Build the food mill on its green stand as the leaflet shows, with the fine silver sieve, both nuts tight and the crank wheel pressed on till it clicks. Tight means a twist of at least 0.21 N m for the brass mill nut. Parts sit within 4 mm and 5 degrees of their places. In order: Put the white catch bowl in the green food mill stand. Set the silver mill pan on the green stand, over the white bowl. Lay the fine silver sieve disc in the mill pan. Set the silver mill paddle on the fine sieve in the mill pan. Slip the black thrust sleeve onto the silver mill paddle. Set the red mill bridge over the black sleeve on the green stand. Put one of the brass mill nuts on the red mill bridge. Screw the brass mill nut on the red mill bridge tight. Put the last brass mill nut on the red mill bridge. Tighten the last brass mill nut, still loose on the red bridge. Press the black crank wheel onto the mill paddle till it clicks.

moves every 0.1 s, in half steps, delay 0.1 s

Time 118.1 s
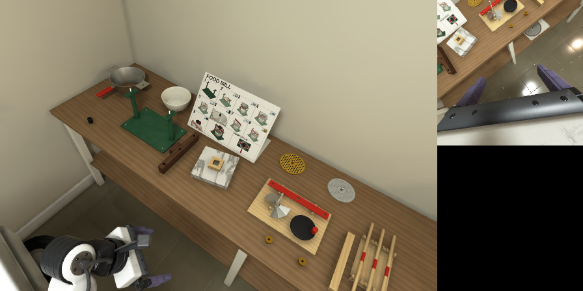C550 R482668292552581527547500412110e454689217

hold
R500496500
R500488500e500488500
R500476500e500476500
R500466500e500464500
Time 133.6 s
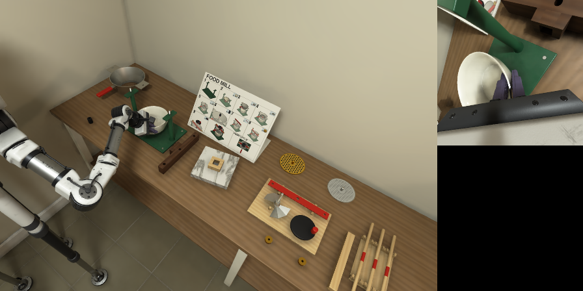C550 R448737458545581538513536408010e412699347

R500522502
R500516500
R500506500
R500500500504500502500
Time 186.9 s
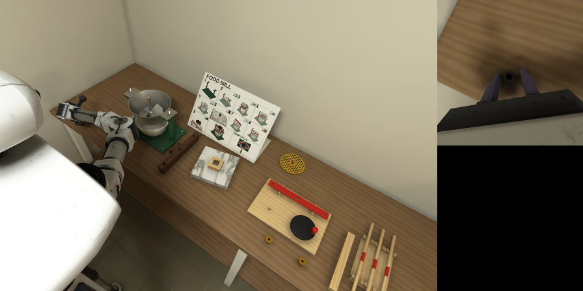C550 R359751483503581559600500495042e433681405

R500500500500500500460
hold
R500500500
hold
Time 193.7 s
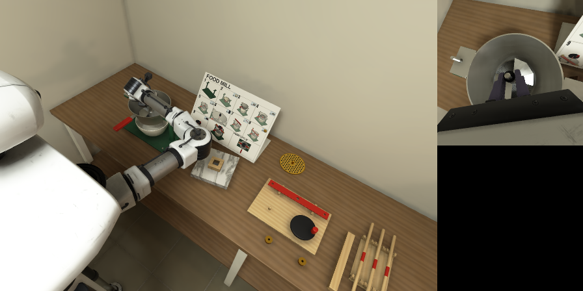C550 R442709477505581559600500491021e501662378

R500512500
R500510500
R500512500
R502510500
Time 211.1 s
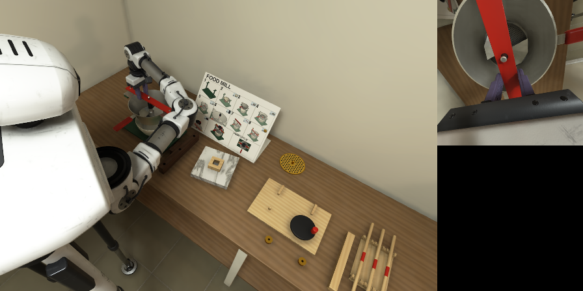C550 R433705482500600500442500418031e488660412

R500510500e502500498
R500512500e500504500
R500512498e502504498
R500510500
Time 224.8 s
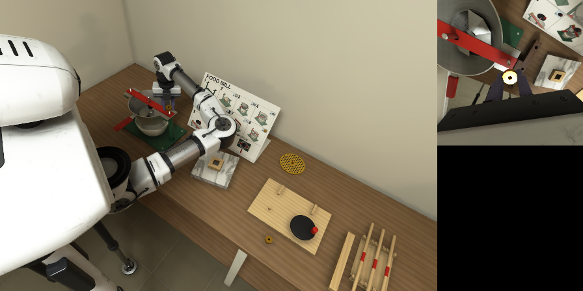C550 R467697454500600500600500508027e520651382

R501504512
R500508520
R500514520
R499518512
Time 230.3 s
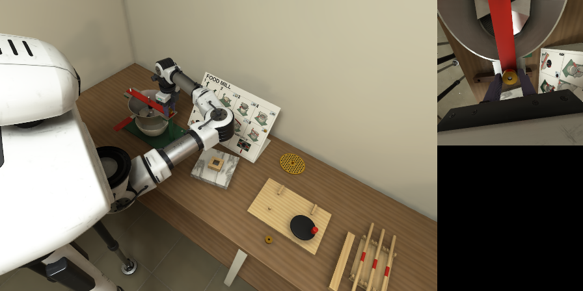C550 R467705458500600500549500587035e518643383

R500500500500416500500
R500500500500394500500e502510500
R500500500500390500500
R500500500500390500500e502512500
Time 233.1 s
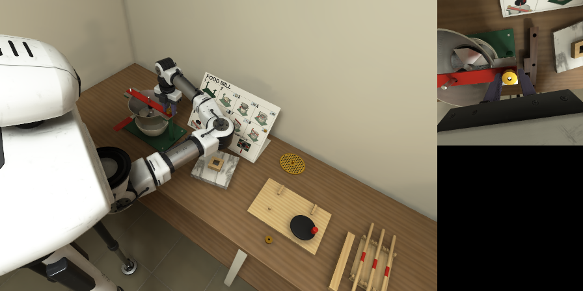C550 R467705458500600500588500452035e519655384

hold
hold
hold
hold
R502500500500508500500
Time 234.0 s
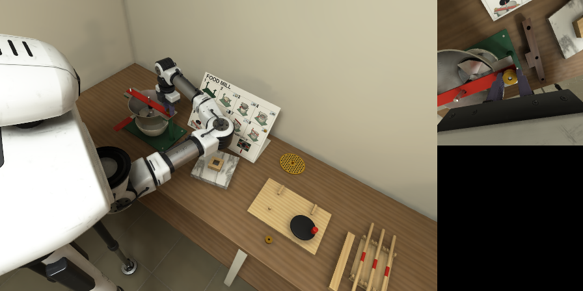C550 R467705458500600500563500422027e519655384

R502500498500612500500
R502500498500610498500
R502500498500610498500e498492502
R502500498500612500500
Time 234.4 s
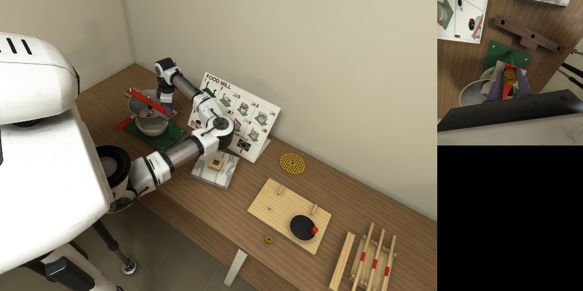C550 R467705458500600500480500402027e519653384

R502500498500612500500e500488498
R502500498498610500500
R502500498500610500500e500488498
R502500498500612500500
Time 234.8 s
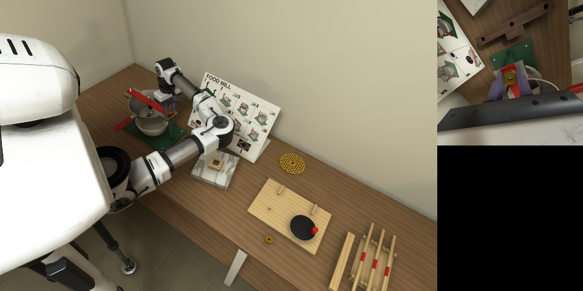C550 R467705458500600500416500445027e519652384

R502500498498612500500e500488498
R500500498498610500500
R500500498500610500500e498486500
R500500498500612500500
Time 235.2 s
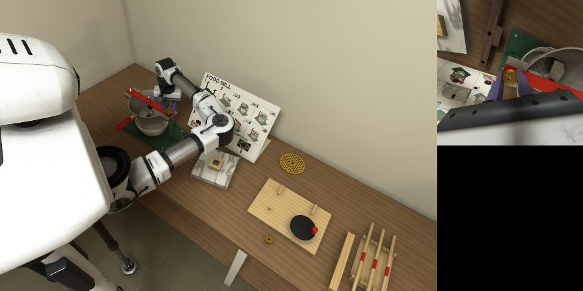C550 R467705458500600500401500511027e519650384

R500500498498612500500e500490498
R500500498500610500500
R500500498500610500500e500484496
R500500498500610502500
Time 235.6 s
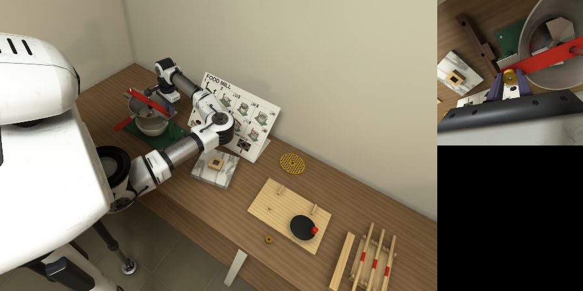C550 R467705458500600500445500584027e519647384

R500500498500610500500e498484498
R500500498500610500500
R500500498500612500500e498484498
R500500500500604500500
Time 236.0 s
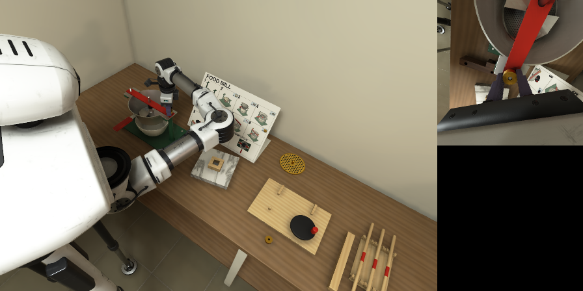C550 R467705458500600500521500598027e518645383

R500500500500568500500
hold
hold
hold
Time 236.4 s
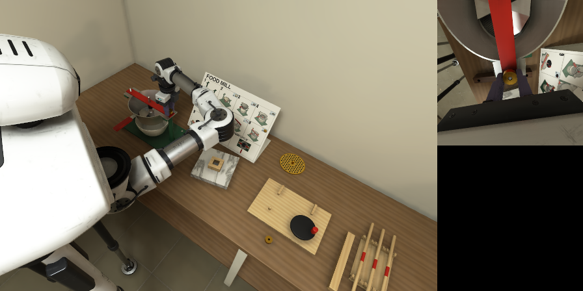C550 R467705458500600500549500587027e518644383

R500500500500500500515
R500500500500500500508
hold
hold
R500500500500476500500
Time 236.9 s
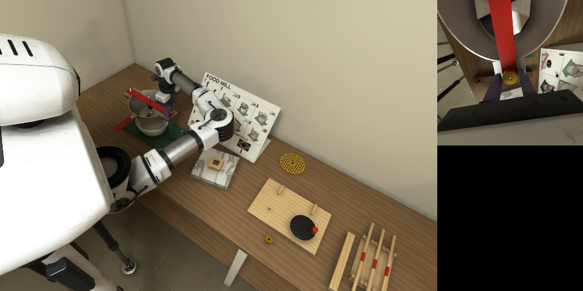C550 R467705458500600500549500587035e518644383

R500500500500434500500e502504498
R500500500500402500500
R500500500500392500500e502510500
R500500500500390502500
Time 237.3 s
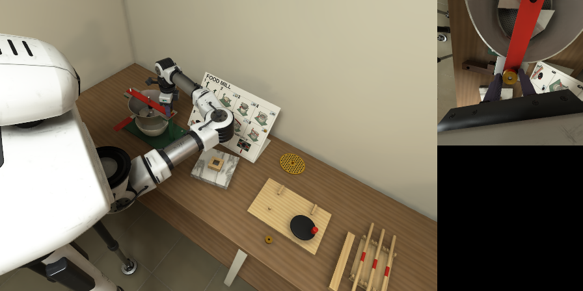C550 R467705458500600500502500600035e518645383

R500500500500390500500e502512500
R500500500500390500500
R500500500500390500500e500508502
R500502500500388500500
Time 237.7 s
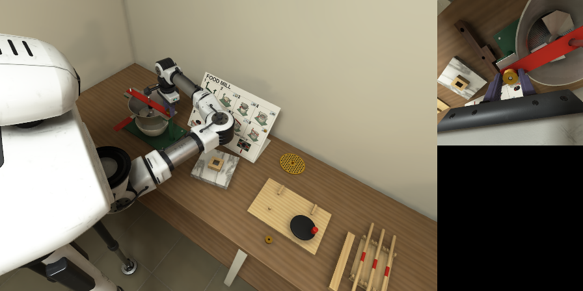C550 R467705458500600500424500565035e519648384

R500500500500388500500e500508502
R500500498500390500500
R500500500500390500500e500508502
R500500500500390500500
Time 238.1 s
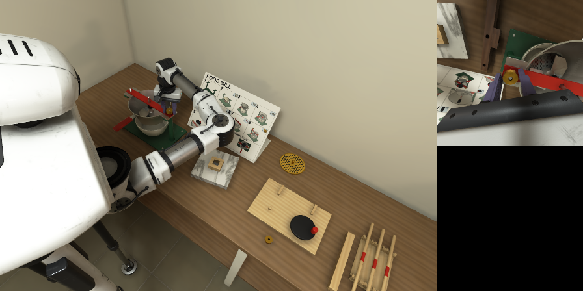C550 R467705457500600500400500492035e519651384

R500500500500390498500e498504504
R500500500500390498500
R500500500500388500500e498506504
R500500500500388500500
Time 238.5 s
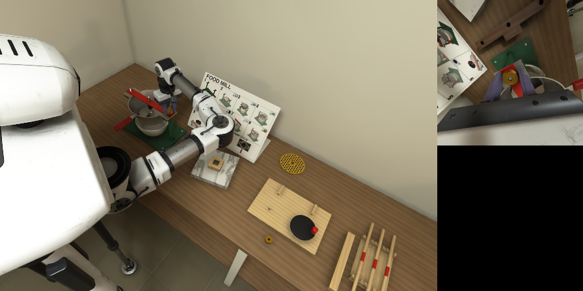C550 R467705457500600500435500424035e519652384

R500500500500390500500e500502500
R500500500500390500500
R500500500500390500500
R500500500500390500500e502506498
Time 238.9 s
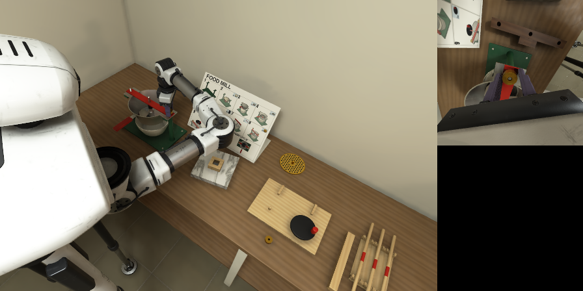C550 R467705458500600500508500400035e519654384

R500500500500390500500
R500500500500390500500e500502500
R500502500500390500500
R500500500500388500500e500504500
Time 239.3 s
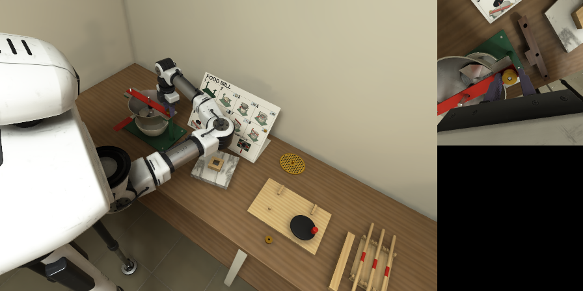C550 R467705457500600500569500428035e519655384

R500500500500388500500
R500500500500390500500e500502500
R500500500500390500500
R500500500500414500500
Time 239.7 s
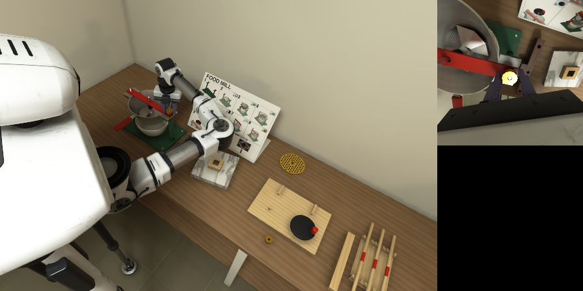C550 R467705457500600500600500508035e519656384

R500500500500454500500
hold
hold
R500500500500502500465
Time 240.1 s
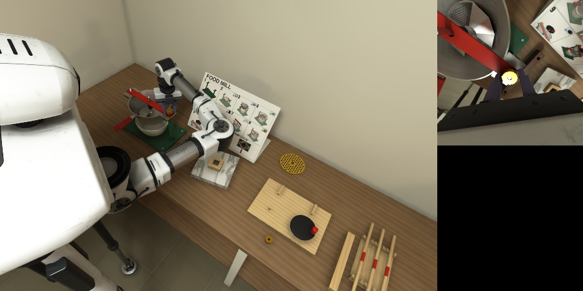C550 R467705457500600500596500528035e519657385

hold
hold
hold
hold
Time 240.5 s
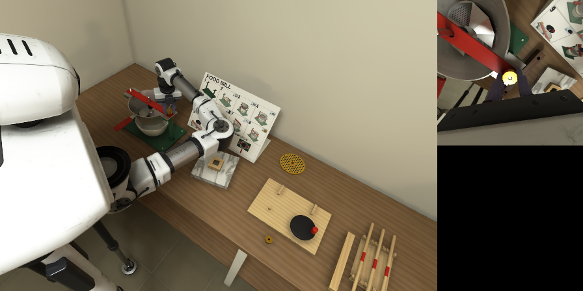C550 R467705457500600500596500527027e519657385

hold
R500500500500522500500e502492496
R500500500500564500500
R502500500500598500500e502492496
R502500500500610500500
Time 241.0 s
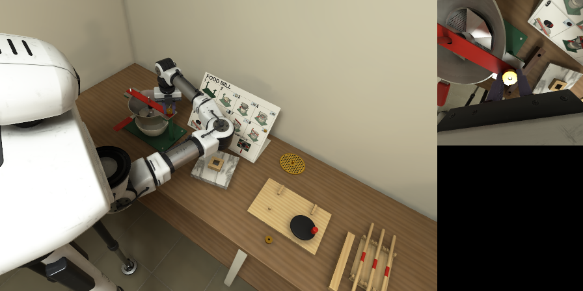C550 R467705457500600500600500508027e519656384

R502500500500610500500e502494496
R502500500500610500500
R502500500500612500500e500490498
R502500500500612500500
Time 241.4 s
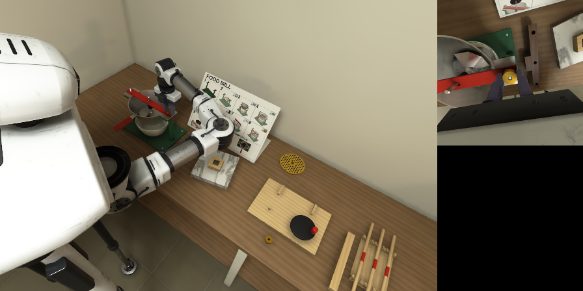C550 R467705458500600500570500429027e519654384

R502500500500610500500
R502500500500610498500e500496500
R502500500500612498500
R502500498500612500500e502490496
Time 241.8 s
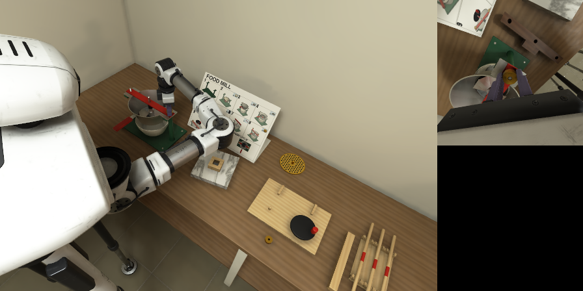C550 R467705458500600500509500400027e519654384

R502500498500610500500
R502500498500610500500e500488498
R502500498500610500500
R502500498500612500500e500490498
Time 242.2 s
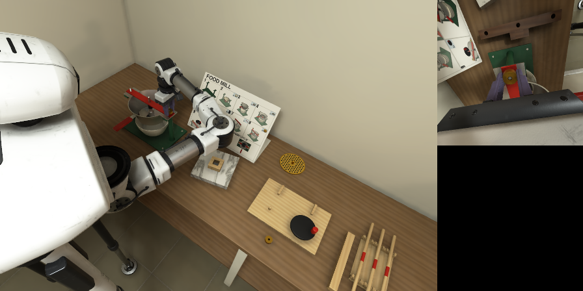C550 R467706458500600500436500423027e519652384

R502500498500612500500
R502500498500610500500e500490498
R502500498498610500500
R500500498500610500500e500488498
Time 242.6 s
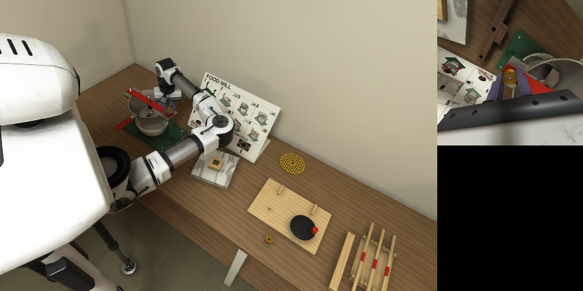C550 R467706458500600500400500491027e519651384

R500500498500612500500
R500500498500612500500e500484496
R500500498500610500500
R500500498500610500500
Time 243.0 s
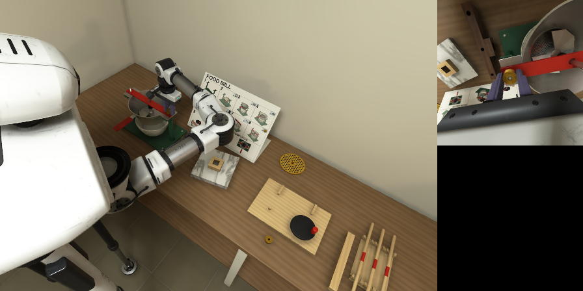C550 R467706458500600500424500565027e519649384

R500500498500610500500e500490498
R500502498500610500500e498480498
R500502498500610500500
R500502498500612500500
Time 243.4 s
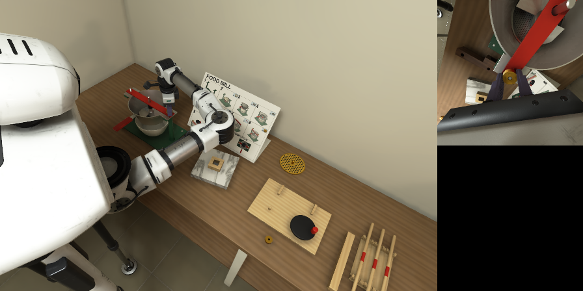C550 R467706458500600500501500600027e518645383

R500502500500588500500e498490500
R500500500500546500500
hold
hold
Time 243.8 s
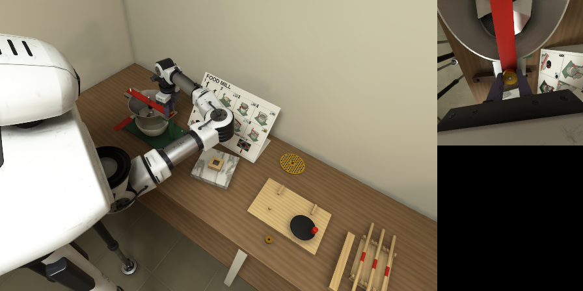C550 R467706458500600500548500588027e518644383

hold
R500500500500500500515
R500500500500500500508
hold
hold
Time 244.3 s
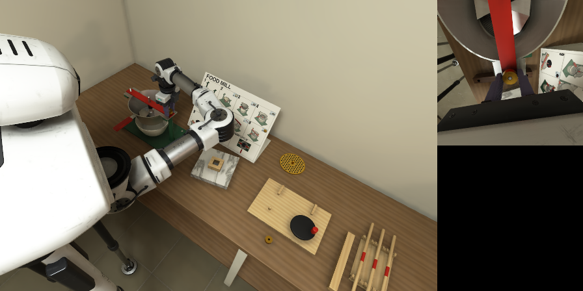C550 R467706458500600500549500587038e518644383

R500500500500476500500
R500500500500434500500e502508500
R500502500500402500500
R500502500500392500500e502512500
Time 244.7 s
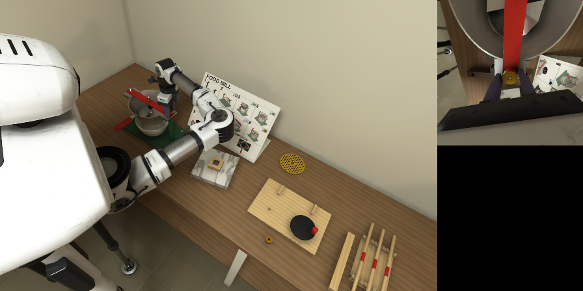C550 R467706458500600500512500599035e519646383

R498500500500390500500
R500498500500388500500e500508502
R500500500500388500500
R500502500498390500500
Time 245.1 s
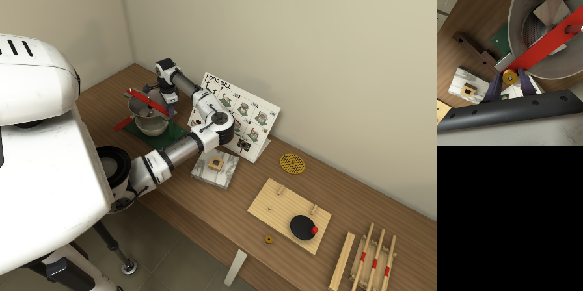C550 R467706458500600500438500578035e519648384

R500500500498390500500e500510502
R500500500500390500500
R500500500500390500500e502506498
R500500500500390500500
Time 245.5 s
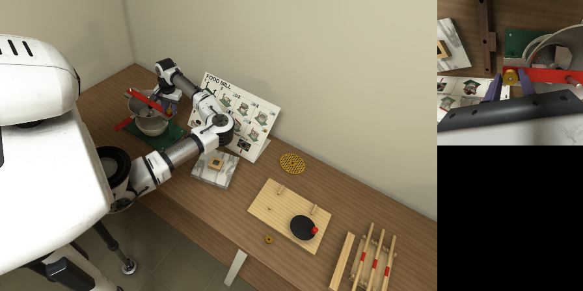C550 R467706457500600500401500512035e519650384

R500500500500390500500e500508502
R500500500500390500500
R500500500500388500500e500502500
R500500500500388500500
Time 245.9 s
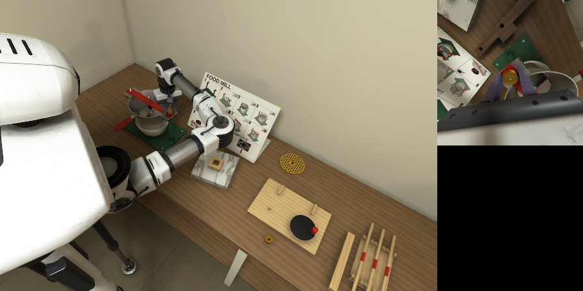C550 R467706457500600500421500438035e519652384

R500500500500390500500
R500500500500390500500e502506498
R500500500500390500500
R500500500500390498500
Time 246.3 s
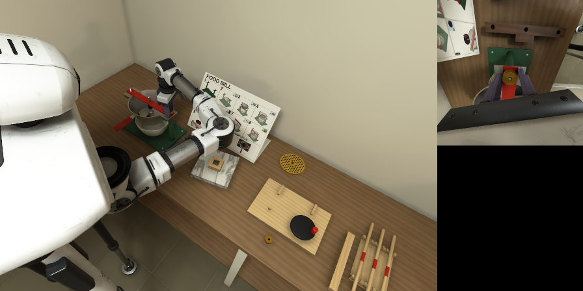C550 R467706458500600500488500401035e519653384

R500500500500390500500e500504500
R500500500500388500500
R502500500500390500500e500502500
R500500500500390500500
